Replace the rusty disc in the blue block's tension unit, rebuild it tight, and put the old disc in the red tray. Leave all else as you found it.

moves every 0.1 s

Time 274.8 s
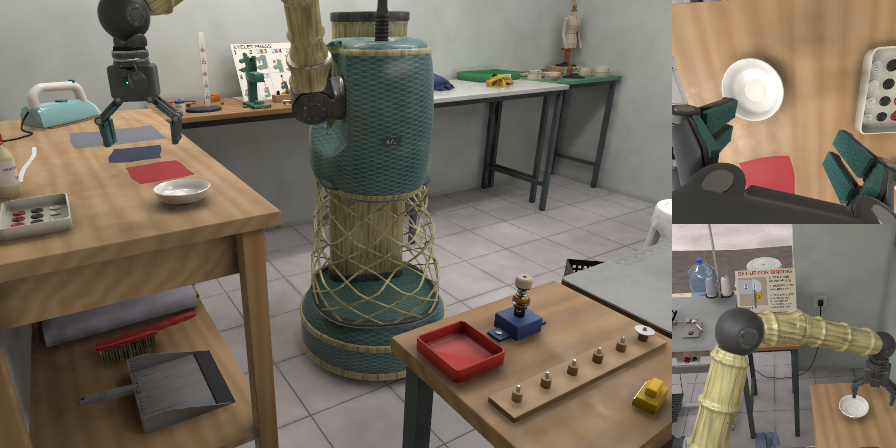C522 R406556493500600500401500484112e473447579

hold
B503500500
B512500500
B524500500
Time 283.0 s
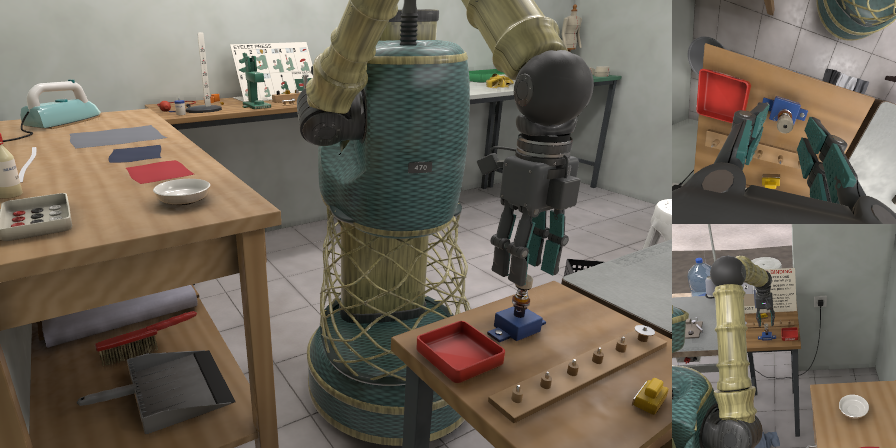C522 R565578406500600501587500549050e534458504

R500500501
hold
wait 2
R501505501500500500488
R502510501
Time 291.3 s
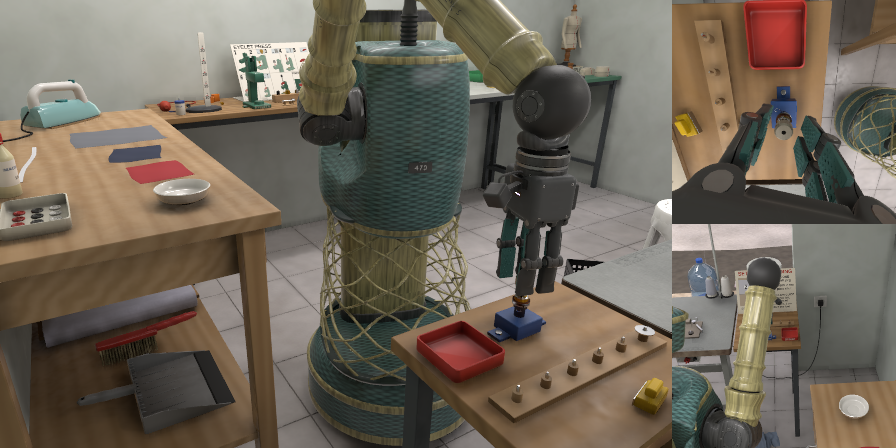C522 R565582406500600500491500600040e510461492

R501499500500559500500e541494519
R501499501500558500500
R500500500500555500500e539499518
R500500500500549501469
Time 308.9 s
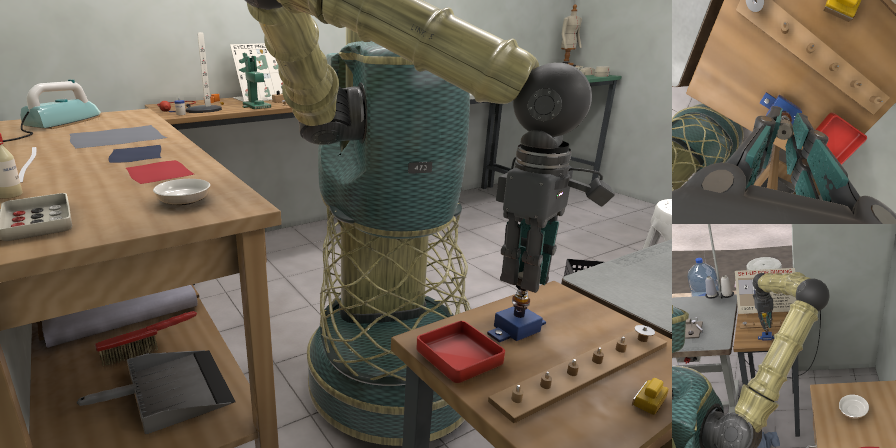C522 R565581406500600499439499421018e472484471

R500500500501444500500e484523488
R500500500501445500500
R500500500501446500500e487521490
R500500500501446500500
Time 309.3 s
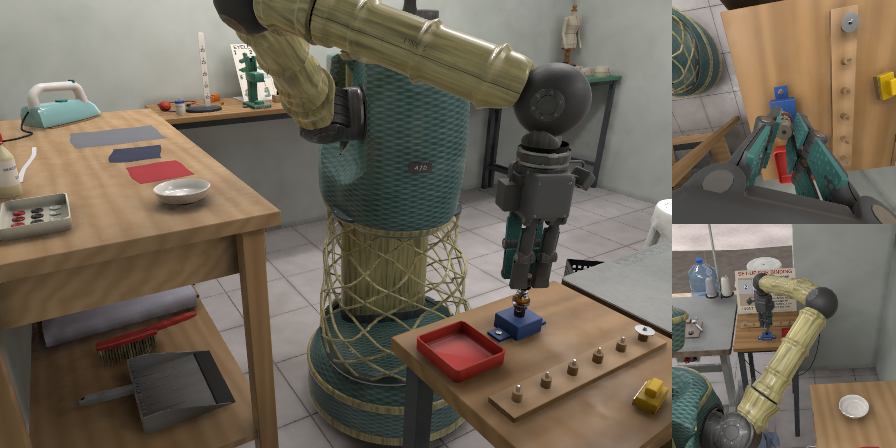C522 R565581406500600499518499402018e465493466

R500500500501446500500e490520491
R500500500501447500500
R500500500501446500500e492519492
R500500500501446500500
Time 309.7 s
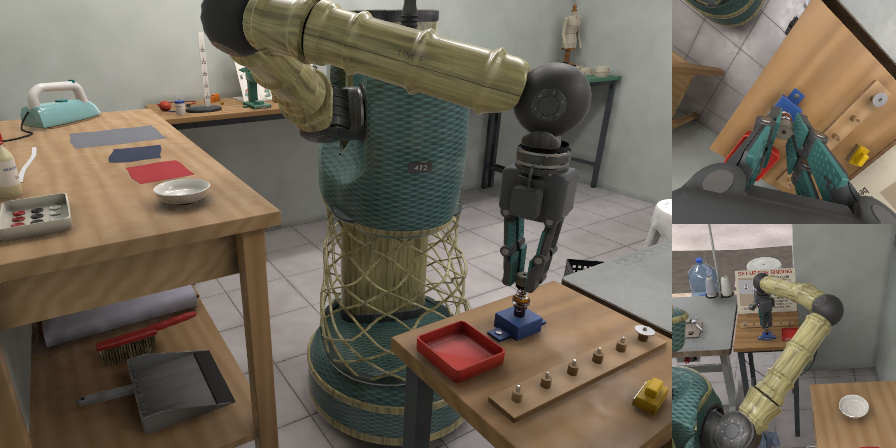C522 R565581406500600500584500445018e461501463

R500500500501446500500e494518493
R500500500500447500500
R500500500500448500500e496516494
R501500500500449500500
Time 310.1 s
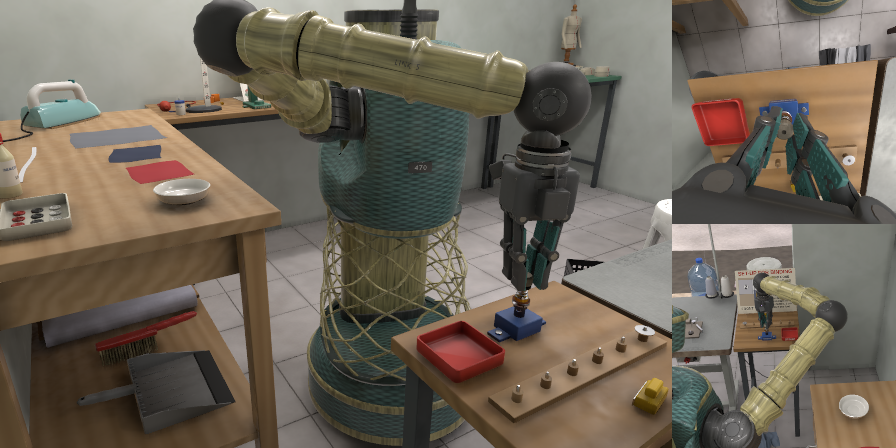C522 R565581406500600500598500522018e458508460

R501501500501450500500e497514495
R500500500500460500500
R500498500500480500500
R501497500
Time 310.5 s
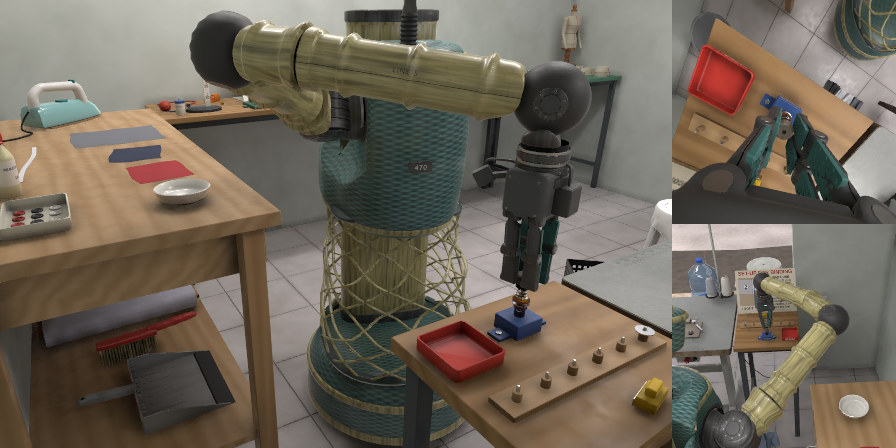C522 R565580406500600500572500570018e457512459

R501498501
hold
hold
hold
hold
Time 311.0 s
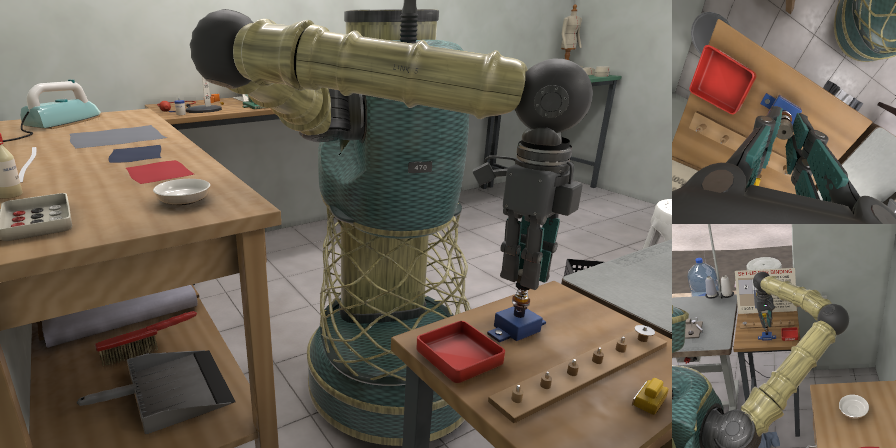C522 R565580406500600500572500570018e457512459

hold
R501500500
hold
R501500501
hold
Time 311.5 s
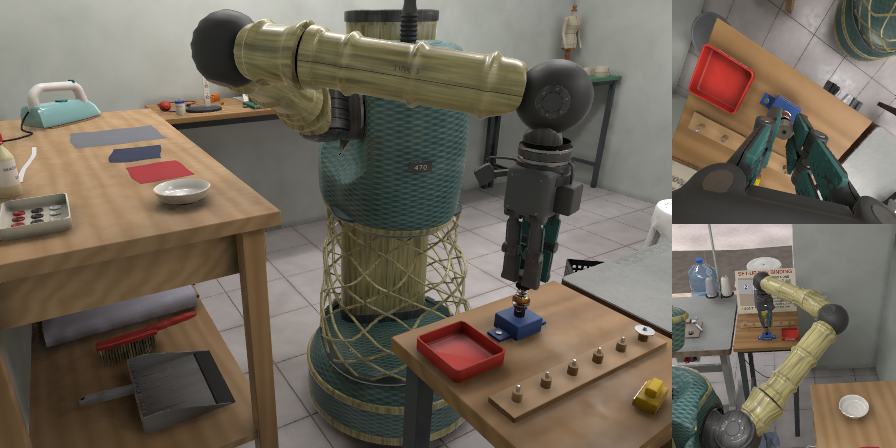C522 R566580406500600500572500570018e458512459

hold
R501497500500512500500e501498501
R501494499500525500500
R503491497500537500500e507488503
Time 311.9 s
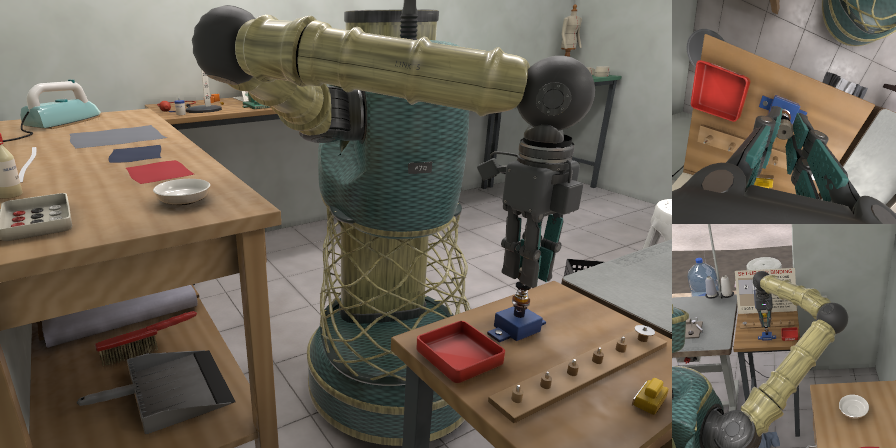C522 R566578406500600500587500550018e458510459

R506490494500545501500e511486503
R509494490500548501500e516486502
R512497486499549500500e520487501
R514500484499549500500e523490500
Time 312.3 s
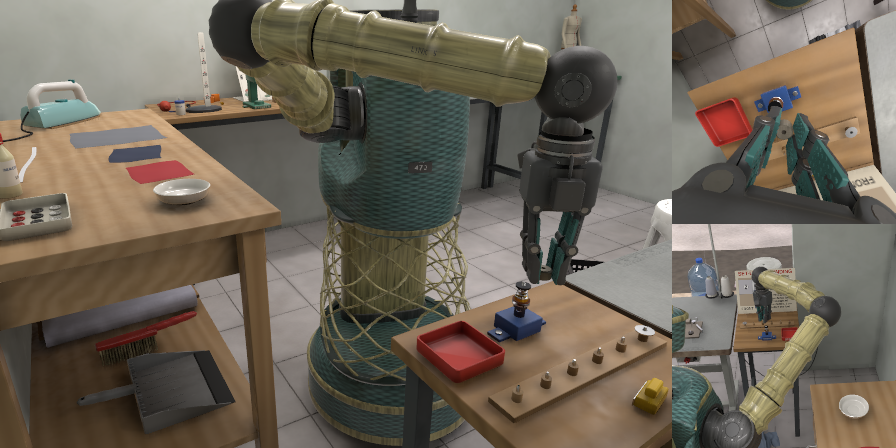C522 R570576401500600500598500479019e465504460

R515504483499549500500e526493498
R516506482499549500500e527493499
R516506483499549500500e528494499
R515507484500549500500e528495499
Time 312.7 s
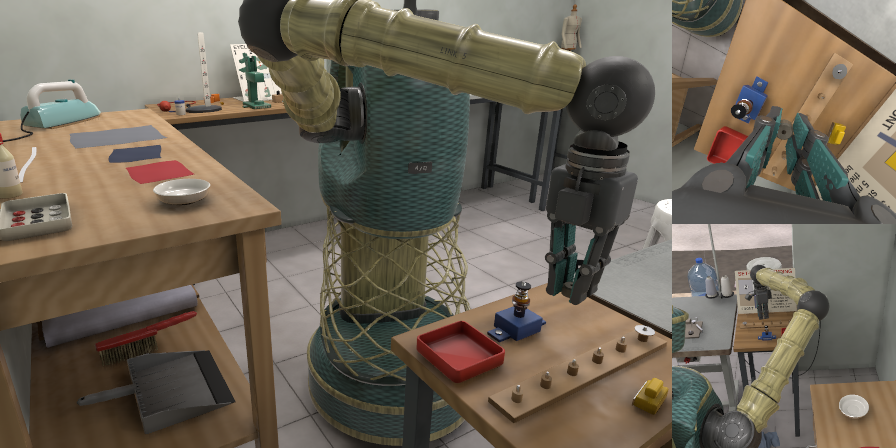C522 R577579393500600500558500419018e477502460

R514509484500549500500e527497499
R513513485499549500500e526498499
R512516487499549500500e525499499
R509516490499549500500e522498500
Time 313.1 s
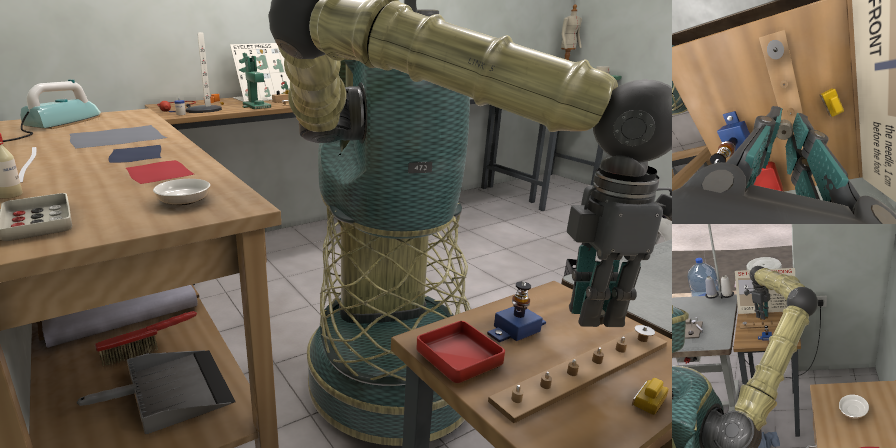C522 R582585387500600500488500401018e488501459

R506516493499549500500e519497501
R503514496500549500500e516494503
R502512498500548500500e514493504
R501508499499541500500e511493504
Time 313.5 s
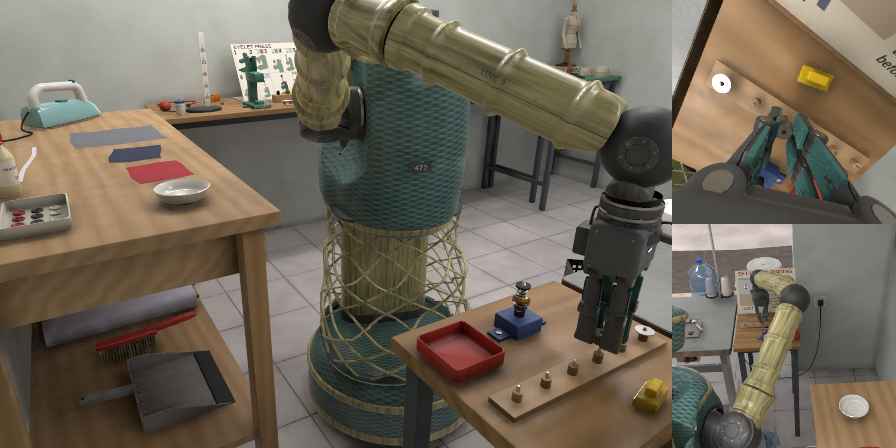C522 R584591385500600500425500433018e496499460

R500505500499531500500
R500502501500518500500
hold
hold
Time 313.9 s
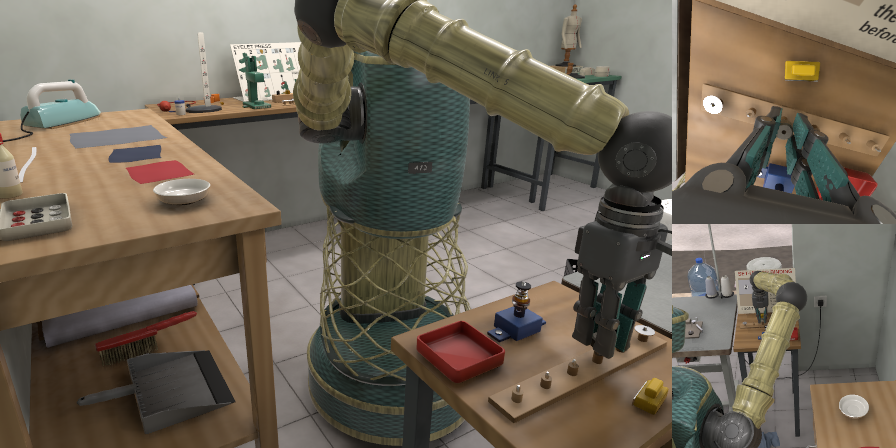C522 R584592385500600500412500452018e498497461

hold
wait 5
R500503499
R501505499
R501505499
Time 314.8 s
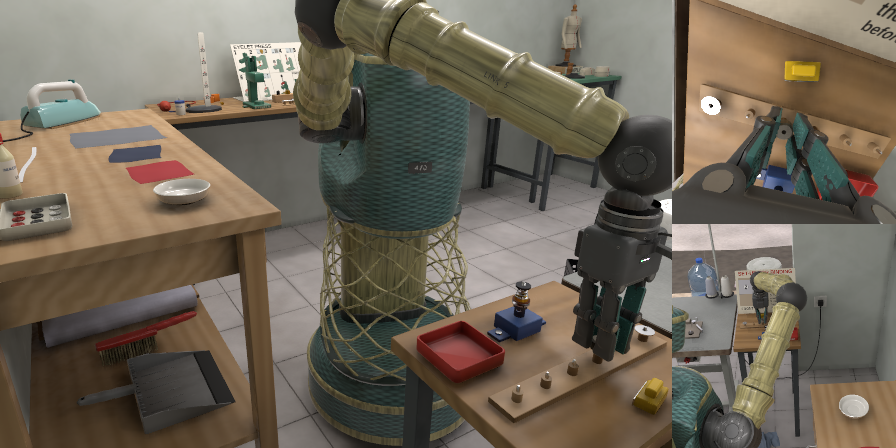C522 R584594385500600500413500451018e498498461

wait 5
R499499500
hold
hold
hold
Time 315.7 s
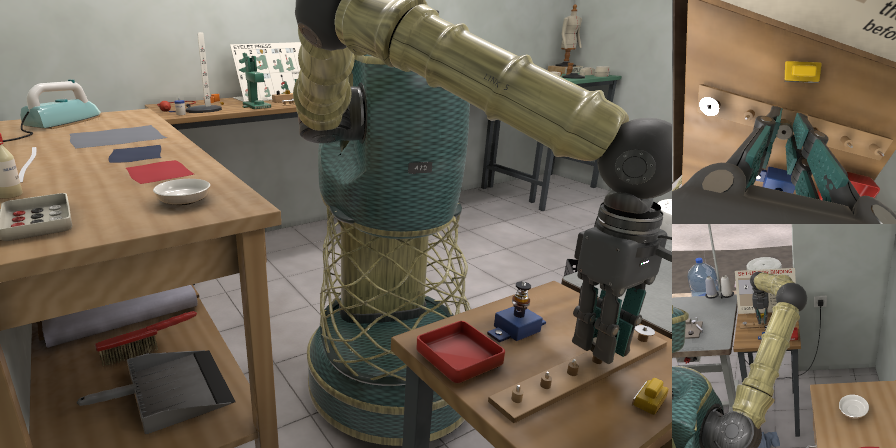C522 R584594385500600500413500451018e498498461

R500502500
R500505500500500500517
hold
hold
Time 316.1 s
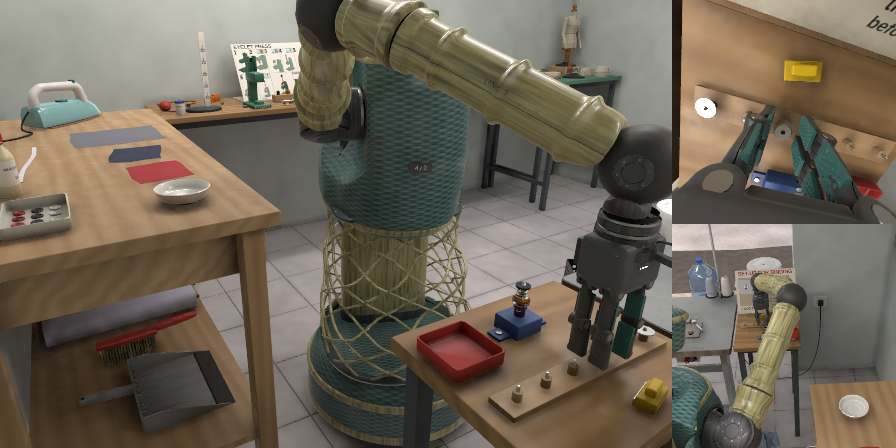C522 R584595385500600500413500451035e499498461

hold
R500498500
R500493500
R499485501
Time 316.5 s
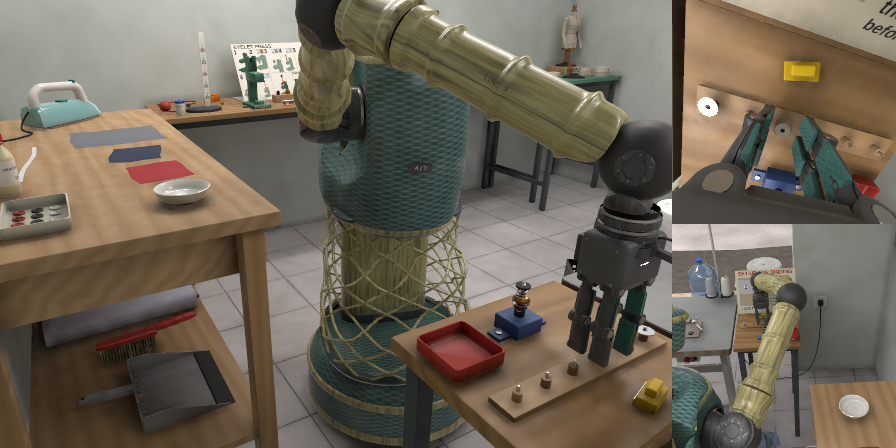C522 R584593385500600500413500451035e498498461

R495473507
R489465514e482477512
R479466524e471472515
R471475532e463471519
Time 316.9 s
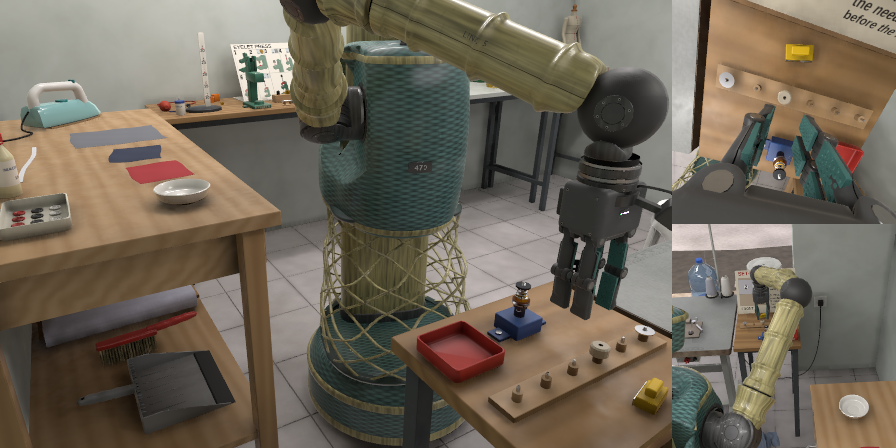C522 R577580393500600499413500451035e491488466

R468484536e461473520
R469492535e463478518
R478503525e475488511
R488511514e488498503
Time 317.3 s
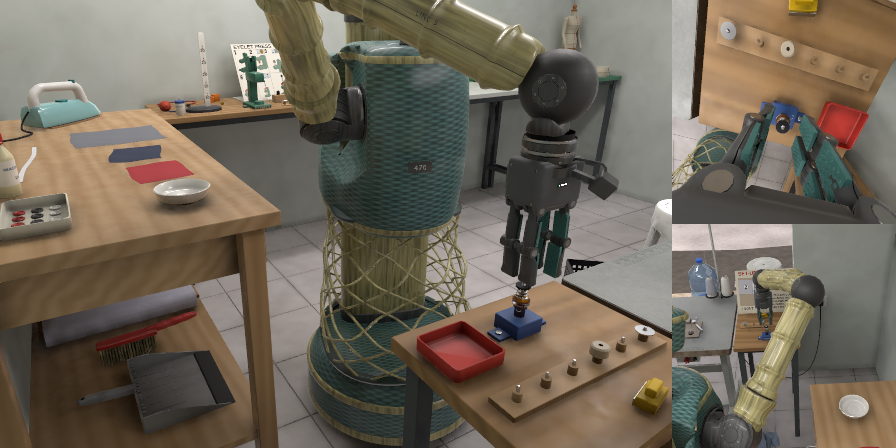C522 R566578405501600499413500451035e476479474

R496510506
R499504502
hold
hold
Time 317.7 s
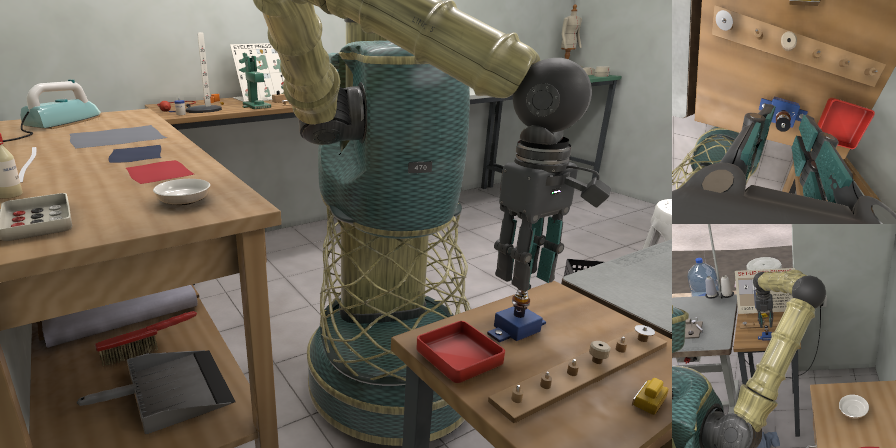C522 R565580406500600500413500451035e475479474

hold
hold
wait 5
R500505500
R500510501
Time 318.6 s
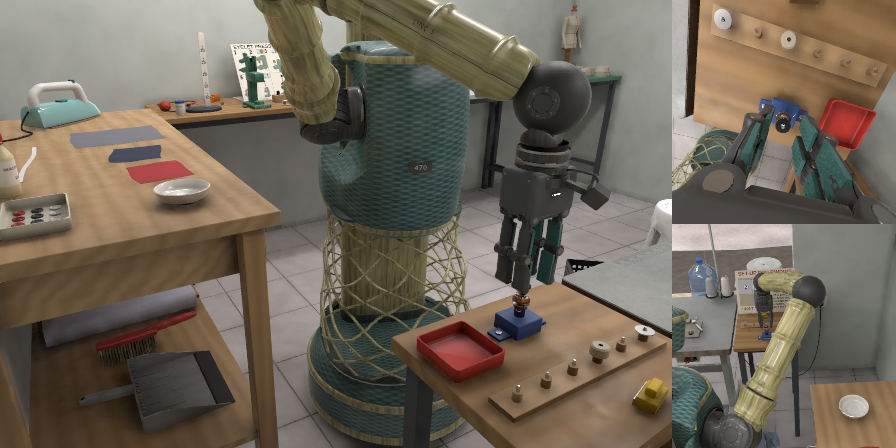C522 R565582406500600500413500451035e475479473

R500510501
R500506500
R500503500
hold
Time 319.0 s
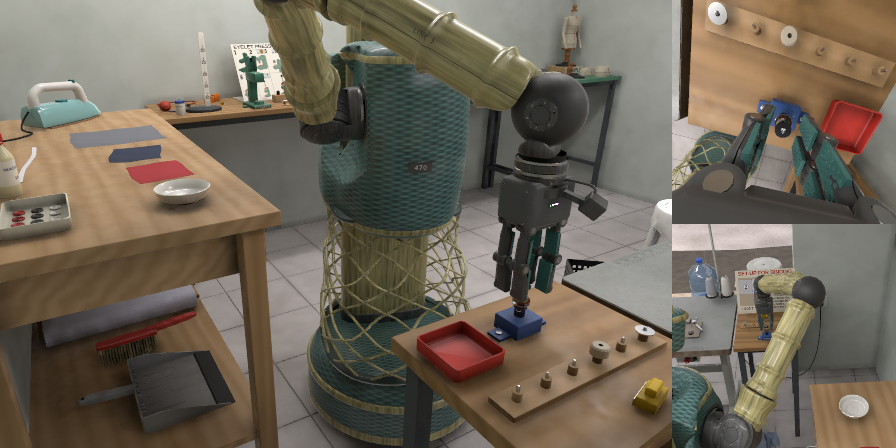C522 R565584406500600500413500451035e476480472

hold
R500499500500500500474
hold
hold
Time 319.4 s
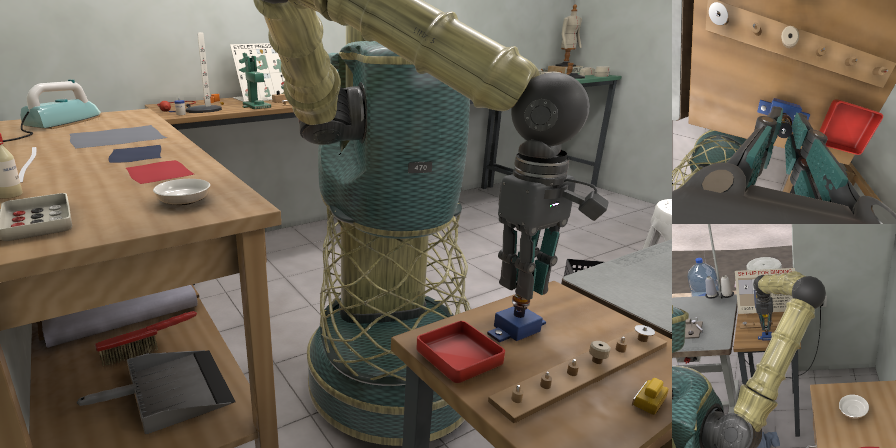C522 R565584406500600500413500451016e476480472

hold
hold
hold
R500490500
R501481498
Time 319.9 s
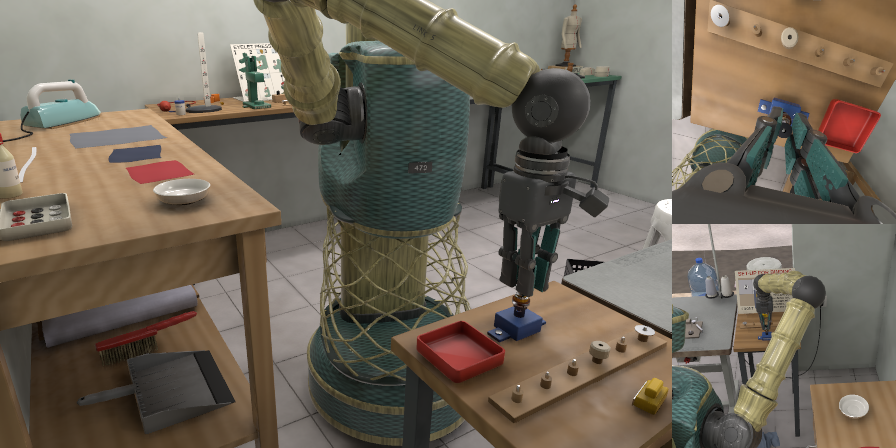C522 R565582406500600500413500451016e476480473

R504477487e504500500
R509481473e512508492
R513496459e523519484
R515511453e530527479
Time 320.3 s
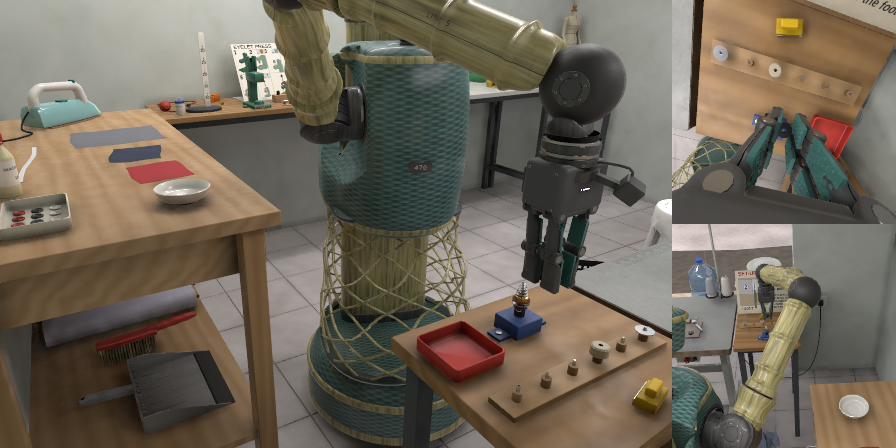C522 R569576393500600501413501451016e481483470

R514525456e529533477
R511531463e524532480
R507532478e516525486
R504529490e508517491
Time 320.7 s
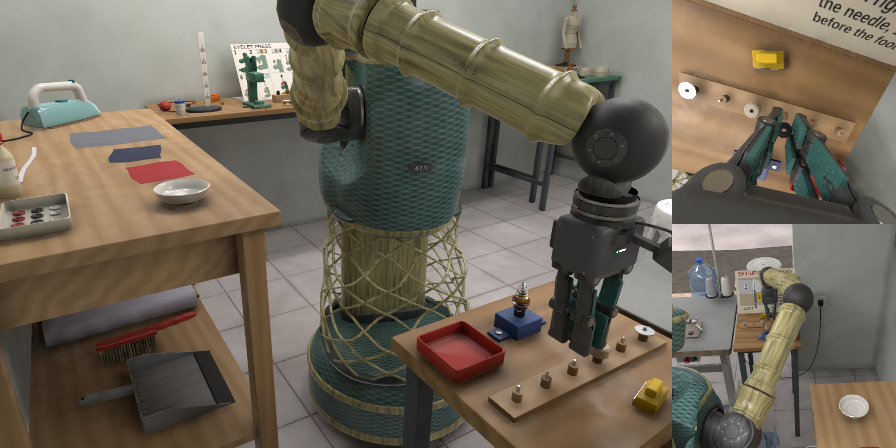C522 R573589379500600501413500451016e491496461

R501521497e503510494
R500514499e500506497
R500509500e500504498
R500506501
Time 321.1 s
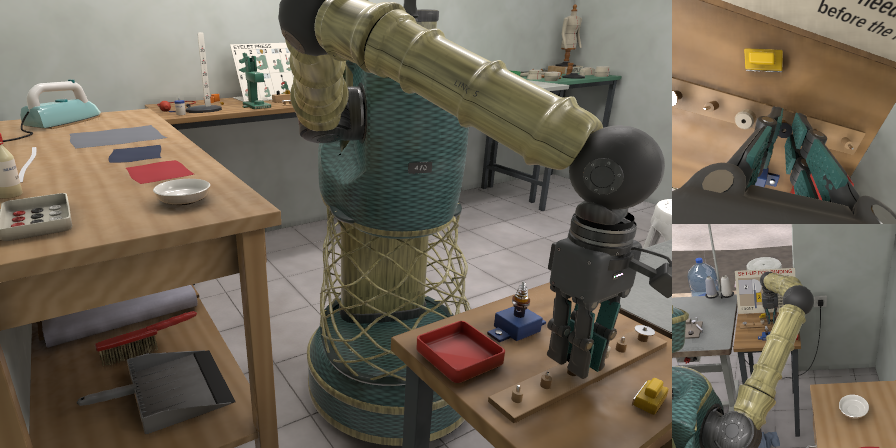C522 R574595379500600500413500451016e492500460

R500503501
hold
hold
R500502500
R500505500500500500514
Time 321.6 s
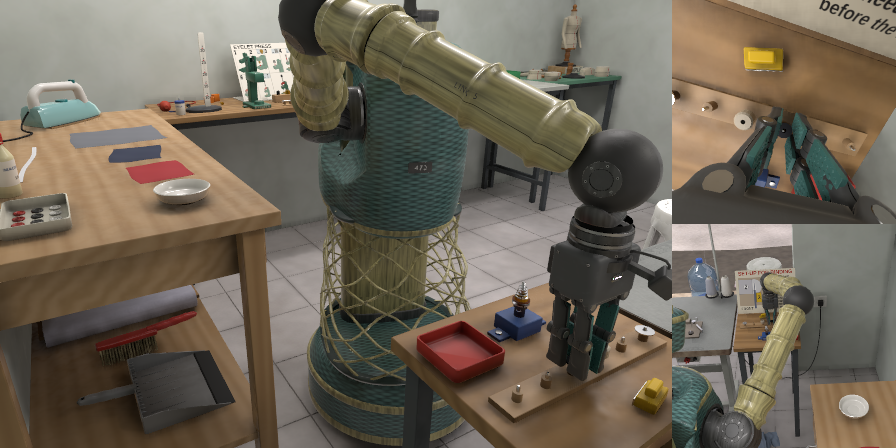C522 R573596379500600500413500451016e492500459

hold
hold
hold
R500498500
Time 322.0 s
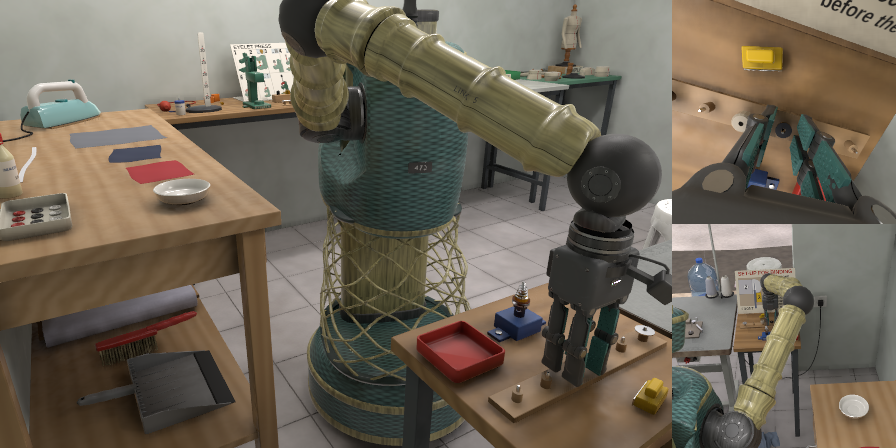C522 R573597379500600500413500451030e492500459

R500489500
R500476502
R498464510e492480510
R495459519e485474514
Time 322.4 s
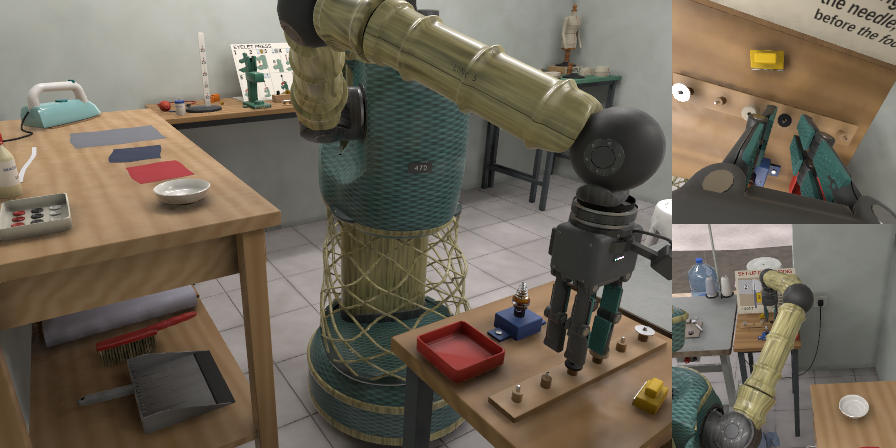C522 R573588381500600500413500451030e491495462

R490466531e478469519
R488476541e474468521
R486484546e472471521
R486491544e474477520
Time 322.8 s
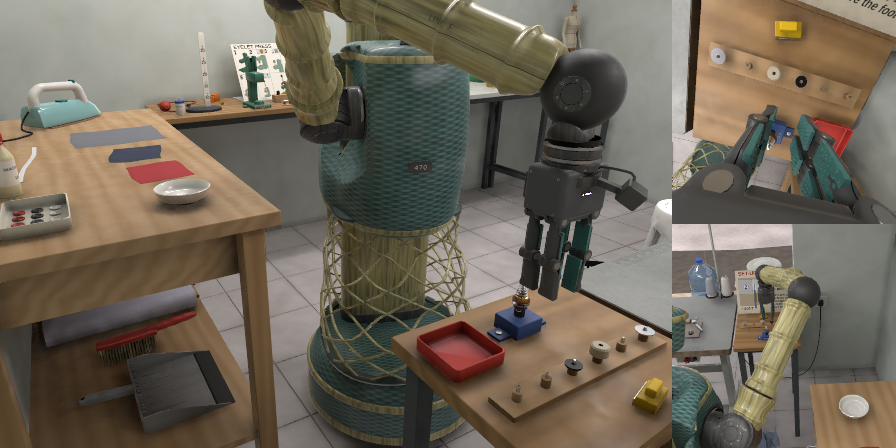C522 R568576397500600499413500451030e480482471

R490503532e483488512
R495511518e492497504
R499511507
R499505502
